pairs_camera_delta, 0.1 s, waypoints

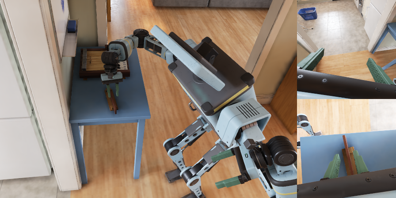R -197 -26 1452, 4 93 37, -95 15 -27, 34. L 229 239 860, -87 38 32, 10 -49 87, 110. Base. Camera 1095, 8 -72 -68

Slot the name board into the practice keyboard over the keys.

R: position x=+0 y=+0 z=+0 rotation rx=-0.2 ry=+0.2 rz=+0.0 | L: position x=+0 y=+0 z=+0 | base forward=+0 left=+0 turn_left=+0.0
